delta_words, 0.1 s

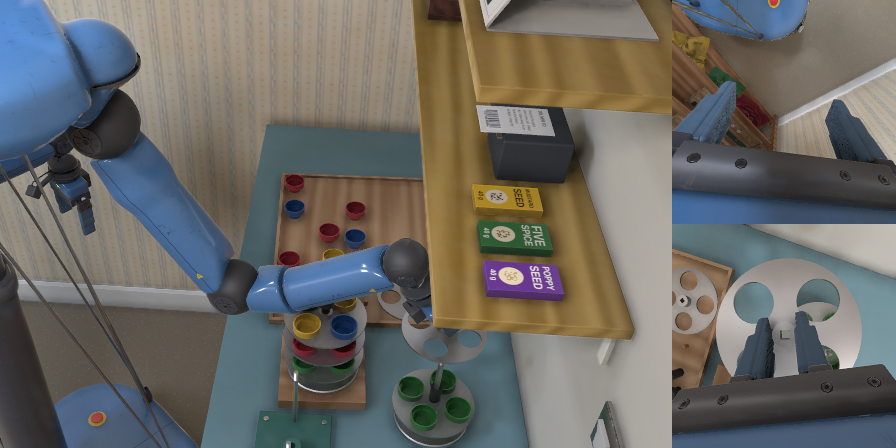R 248 1033 935, 44 87 23, 47 0 -88, 25. L -551 1179 1357, 1 100 0, -70 0 72, 94. Base. Camera 2085, 3 65 76, 100 -5 0

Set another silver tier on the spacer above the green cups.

R left 5 down 4 near 40 cw 1 close 8 L right 0 B500500500
